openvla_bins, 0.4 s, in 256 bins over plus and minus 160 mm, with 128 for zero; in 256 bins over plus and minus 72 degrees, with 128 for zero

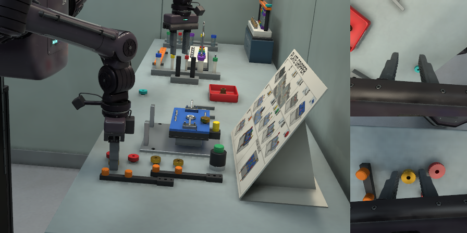R -147 108 1267, -6 95 32, -7 -32 94, 36. L 13 -220 1747, -6 95 32, -83 13 -55, 36. Base. Camera 525, 6 -95 -32

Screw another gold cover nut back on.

128 128 128 127 129 128 0 128 128 128 128 128 128 84 128 128 128
